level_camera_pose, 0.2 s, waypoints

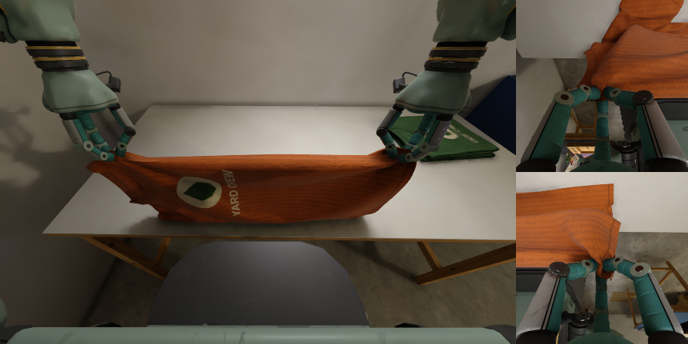R 290 242 264, 0 97 -23, 86 -11 -49, 4, tips 0 -12 144, 8 3 142, -8 3 142. L -298 242 267, 0 97 -23, 87 12 48, 3, tips 0 11 144, 8 -5 143, -8 -4 143. Base. Head 0 48. Camera 1299, 0 74 67, 100 0 0
R573560316500597477586489451004t500500500i500500500m500500500 L426560317500597477587512548003t500500500i500500500m500500500 B500500500 E500500

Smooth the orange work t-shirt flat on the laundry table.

R573560314500597475586488451007t500517490i479489485m521490485 L426560315500597476587512548009t500482489i479512485m520511485
